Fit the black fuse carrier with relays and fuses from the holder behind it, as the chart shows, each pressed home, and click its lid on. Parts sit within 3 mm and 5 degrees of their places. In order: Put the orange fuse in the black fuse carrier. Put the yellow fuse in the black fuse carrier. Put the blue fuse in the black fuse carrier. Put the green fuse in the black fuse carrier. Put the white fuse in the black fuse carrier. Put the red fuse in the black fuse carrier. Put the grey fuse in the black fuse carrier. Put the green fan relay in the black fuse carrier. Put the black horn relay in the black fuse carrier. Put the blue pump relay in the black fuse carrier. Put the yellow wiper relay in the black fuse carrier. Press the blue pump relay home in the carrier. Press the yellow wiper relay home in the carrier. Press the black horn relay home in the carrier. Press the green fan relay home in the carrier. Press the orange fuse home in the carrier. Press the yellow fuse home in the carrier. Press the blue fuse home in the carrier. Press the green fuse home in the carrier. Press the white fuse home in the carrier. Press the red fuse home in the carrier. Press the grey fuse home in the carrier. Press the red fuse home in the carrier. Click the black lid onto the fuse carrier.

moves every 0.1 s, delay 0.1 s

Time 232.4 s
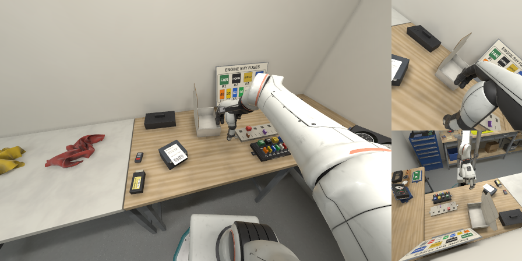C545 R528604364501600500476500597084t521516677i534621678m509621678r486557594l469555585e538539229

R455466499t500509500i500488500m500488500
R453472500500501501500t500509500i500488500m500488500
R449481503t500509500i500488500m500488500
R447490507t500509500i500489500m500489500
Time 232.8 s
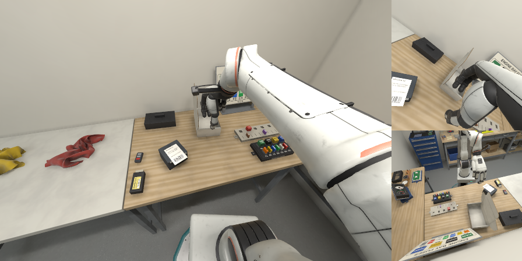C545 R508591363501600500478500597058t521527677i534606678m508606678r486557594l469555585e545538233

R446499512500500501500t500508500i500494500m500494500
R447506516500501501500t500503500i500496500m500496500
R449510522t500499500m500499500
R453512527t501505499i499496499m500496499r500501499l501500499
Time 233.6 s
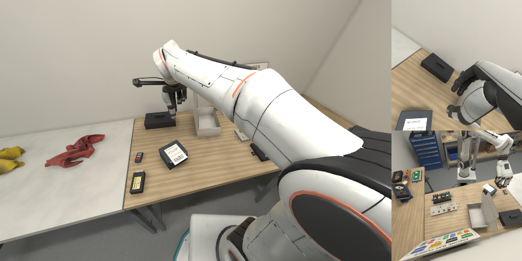C545 R465597382501600499480502598039t521536677i534597678m509597678r486557593l470555585e532535268

R473522544
R475522545502501501500
R476522546
R477522547
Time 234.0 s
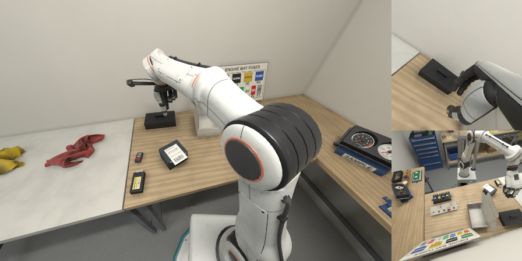C545 R452607401501600499481501598040t521536677i534597678m509597678r486557594l470555585e519541286

R478522547501501501500
R478522546
R479521544502501501500
R479520544
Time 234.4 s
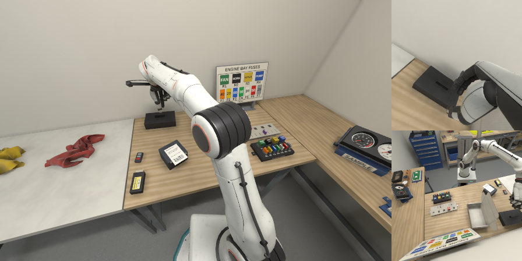C545 R440616420501600498482502598040t521536677i534597678m509597678r486557594l470555585e507556305

R483520537
R488522530
R494521519
R499519509
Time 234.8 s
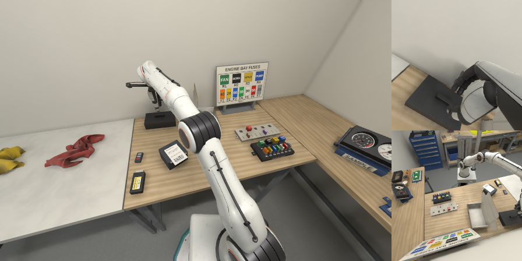C545 R432626434501600499482501598040t521536677i534597678m509597678r486557594l470555585e500572317

R503510502
R504502500
hold
hold
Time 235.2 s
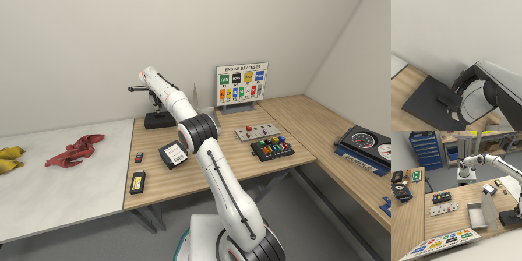C545 R432630436501600500482500598040t521536677i534597678m509597678r486557594l470555585e500571317

R501499499
hold
hold
R502498498
hold
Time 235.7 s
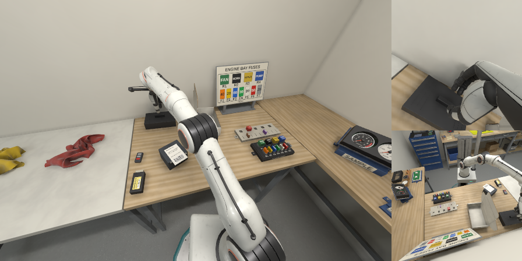C545 R433630436500600500482500598040t521536677i534597678m509597678r486557594l470555585e501571317

hold
hold
R499509499
R498518499
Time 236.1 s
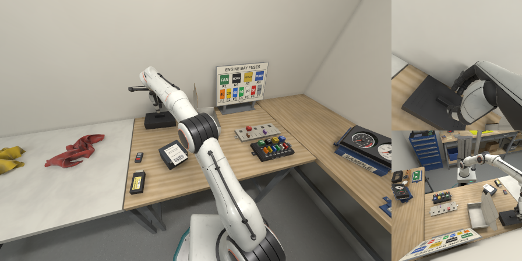C545 R432631436500600500482500598040t521536677i534597678m509597678r486557594l470555585e500571317

R499523498
R500521498
R501516499
R501511499
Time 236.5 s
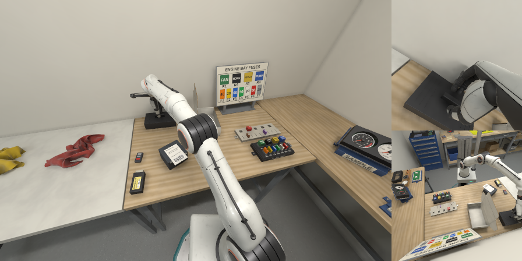C545 R432641435501600500482500598040t521536677i534597678m509597678r486557594l470555585e500571317

R501505499
hold
hold
hold
Rt500506500i500495500m500494500
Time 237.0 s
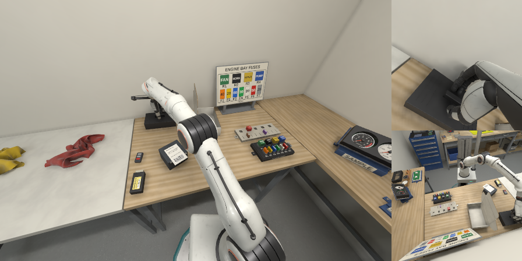C545 R432642435500600500482500598040t521536677i534597678m509597678r486557594l470555585e500571317

hold
Rt500506500i500495500m500494500
Rt500505500i500495500m500494500
Rt500504500i500495500m500494500
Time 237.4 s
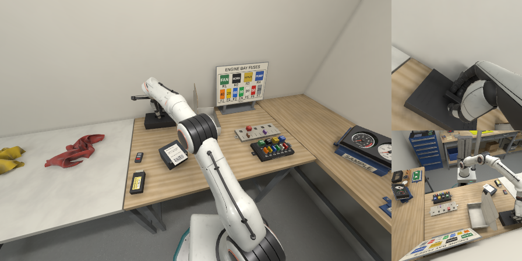C545 R432642435500600500482500598026t521543677i534591678m509590678r486557594l470555585e500571317

Rt500505500i500494500m500494500
Rt500505500i500494500m500494500
Rt500505500i500494500m500494500
Rt500505500i500494500m500499500
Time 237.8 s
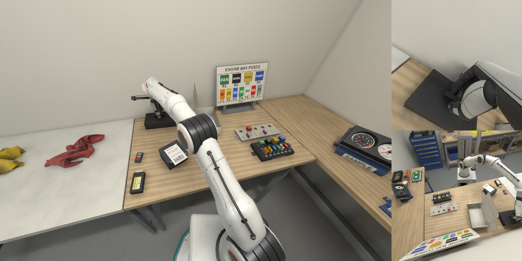C545 R432642435500600500482500598014t522548677i534584678m509583679r486557594l470555585e500571317

Rt500500499i500494500
Rt500510497i499496498m499494497r500500499l500500499
Rt502526491i497488495m499486494r500500496l500501497
Rt505542483i496482492m498480491l501501496
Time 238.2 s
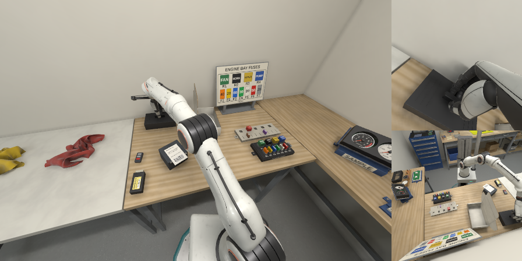C545 R432642435500600500482500598011t521549677i534581678m509581678r486557593l469555584e500571317

Rt506544480i496480492m498479490r500500496
Rt505544480i496479491m498479489r500500496l501501496
Rr500500496
Rm500479489r500501496l501501497
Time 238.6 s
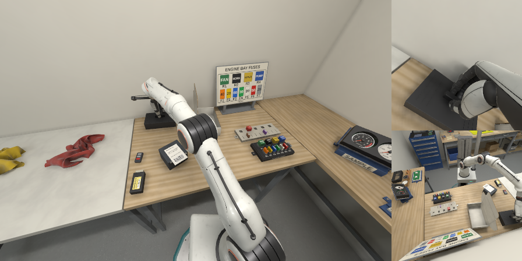C545 R432642435500600500482500598009t521550676i533581678m507581678r486557587l470557579e500571317

Rr500501496l500501497
hold
R501498499r500501496l500501497
hold
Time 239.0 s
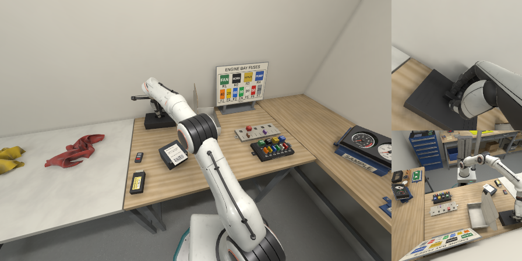C545 R432642435500600500482500598009t521550676i533581678m509581678r486558583l469558575e500571317

Rr500501497l500501497
Rr499502498
hold
R501493499
R501485499
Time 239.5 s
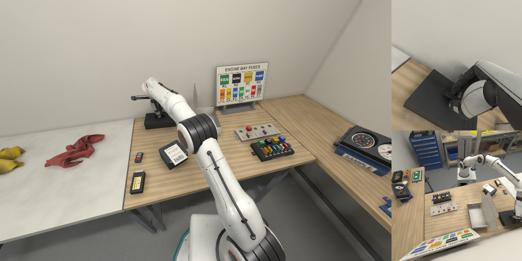C545 R432642435500600500482500598009t521550676i533581678m509581678r486560580l469559573e500571317

R504476492
R508470480
R511466468
R514466461
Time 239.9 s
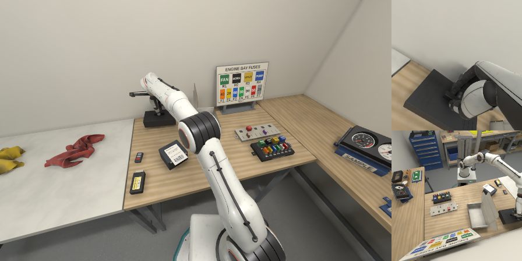C545 R434632430500600500482500598009t521551676i533581678m509581678r485560580l469559573e504561310

R516467457
R516466456499500500500
R515466456
R516466456
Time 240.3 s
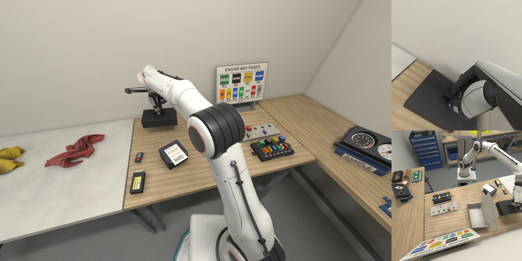C545 R440618413499600501482499598009t521551676i533581678m509581678r485560580l469559573e513546293

R516467457499499499500
R516467457
R516466456
R517466457498499500500
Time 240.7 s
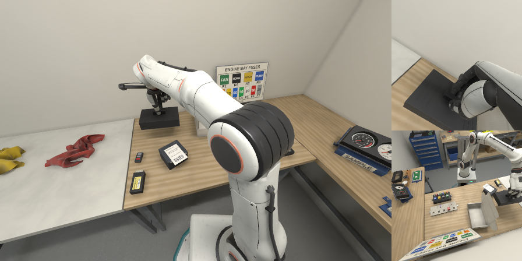C545 R446604395499600502481498598009t521551676i533581678m509581678r485560580l469559573e523538277

R519466457
R521467459
R524467462499499499500
R528465463
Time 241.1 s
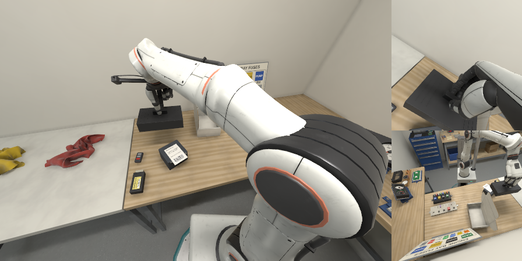C545 R455590377499600501481499598009t521551676i533581678m509581678r485560580l469559573e534534262

R532467467
R538470470
R544477475498499499500
R548484480
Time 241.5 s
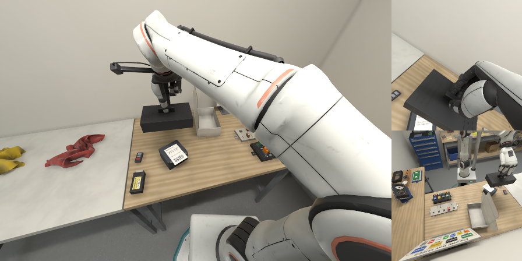C545 R469577364499600502480498598009t521551676i533581678m510581678r485560580l469559573e545535248

R552492486
R555498491499499499500
R556504496
R555506501
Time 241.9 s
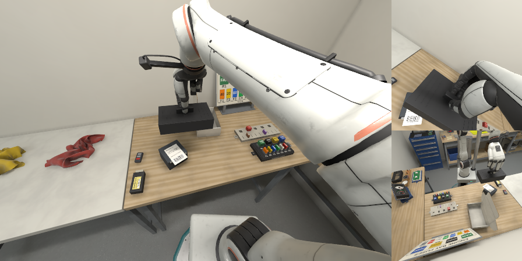C545 R492575358499600501478499598009t521551676i533581678m510581678r485560580l469559573e548537235

R556507504
R554507505500500499500
R554508506500499499500
R554510506
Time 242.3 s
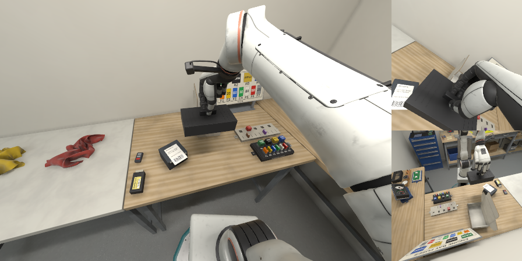C545 R515578360499600501478499597009t521551676i533581678m510581678r485560580l469559573e541539229

R553513507
R553516507500500499500
R551519506
R549520505500500499500
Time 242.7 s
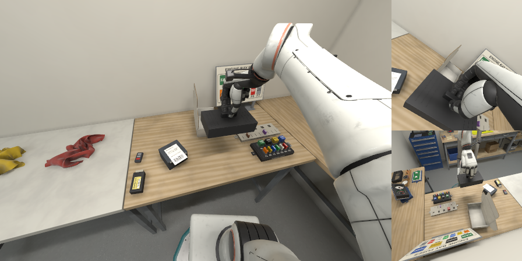C545 R538585363499600500477500597009t521551676i533581678m510581678r485560580l469559573e533538232

R551522506
R549523506500500499500
R538518504
R519509501
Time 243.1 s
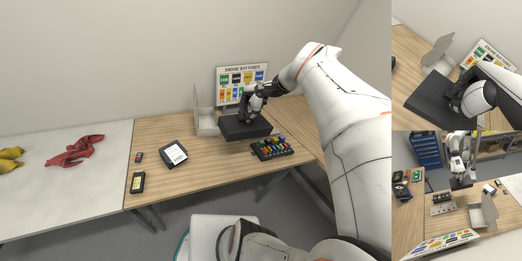C545 R560595366499600500476500597009t521551676i533581678m510581678r485560580l469559573e531536241

hold
R498498499500500499500
R499498500
hold
